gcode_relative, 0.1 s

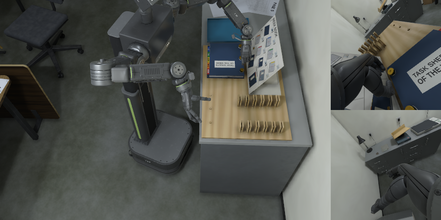R 496 -344 516, 83 20 -53, -4 -91 -41, 81, tips 13 -10 103, 18 89 104, 3 90 105, -11 90 102, -24 88 86. L 474 361 93, 1 -2 -100, -38 93 -2, 18, tips 14 -18 90, 14 -61 91, 5 -37 62, -9 -34 56, -18 -33 50. Base. Camera 765 -1049 1624, -31 48 -82, 89 44 -8

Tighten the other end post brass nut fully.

T1 G91 G1 X-0.3 Y0.3 Z0.2
T2 G91 G1 X-6.4 Y13.3 Z3.0 A-0.3 B0.0 C3.8 S17.9
